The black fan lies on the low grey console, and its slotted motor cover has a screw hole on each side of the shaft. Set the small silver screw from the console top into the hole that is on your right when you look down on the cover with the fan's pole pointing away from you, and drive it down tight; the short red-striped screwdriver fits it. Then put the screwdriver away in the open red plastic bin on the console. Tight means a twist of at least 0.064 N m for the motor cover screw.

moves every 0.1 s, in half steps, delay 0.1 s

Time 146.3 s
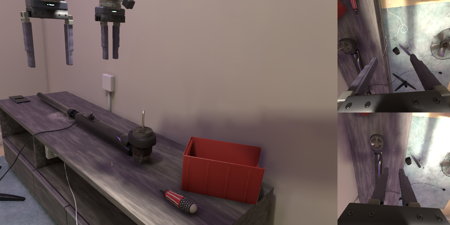C518 R456529460500600500430500429025e476466445 L429529413500600500430500428080e447466395

R500510500e499512502 L502510501e500512500
R501520498e499522502 L501520498e500522500
R501528498e499530502 L501528498e500530500
R503536499e499538502 L501536498e500538500
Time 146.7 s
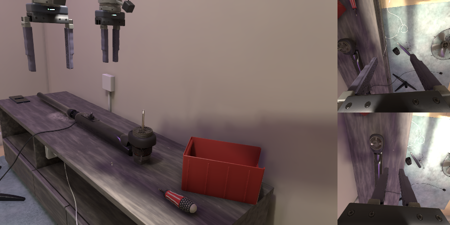C518 R456532460500600500430500429025e476468445 L429532413500600500430500428080e448468395

R502544501e499542502 L502544501e500542500
R502552501e499546502 L502552501e500546500
R501556498e499546502 L503556499e500546500
R501556498e499546502 L501556498e500546500
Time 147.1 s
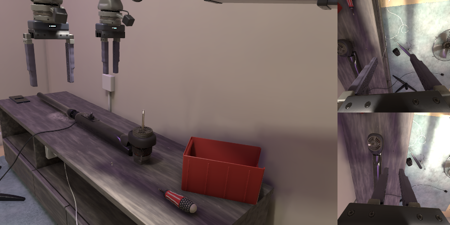C518 R456541460500600500430500429025e476477445 L430541413500600500430500428080e447477395

R501556498e499546502 L501556498e500546500
R502554501e499546502 L500554500e500546500
R503558499e499546502 L501558498e500546500
R501556498e499546502 L501556498e500546500
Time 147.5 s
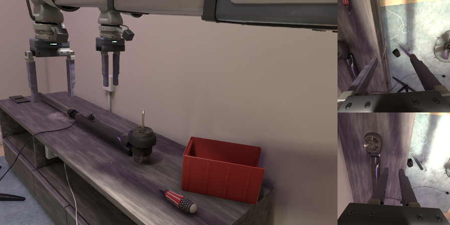C518 R456551460500600500430500429025e476487445 L429551413500600500430500428080e447487395

R501556498e499546502 L503556499e500546500
R500556500e499546502 L502556501e500546500
R502558501e499546502 L502558501e500546500
R502556501e499546502 L500556500e500546500
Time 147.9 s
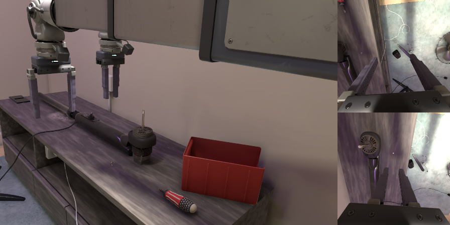C518 R456561460500600500430500429025e476497445 L430561413500600500430500428080e448497395

R501556498e499546502 L501556498e500546500
R501556498e499546502 L501556498e500546500
R501556498e499546502 L501556498e500546500
R502556501e499546502 L502556501e500546500
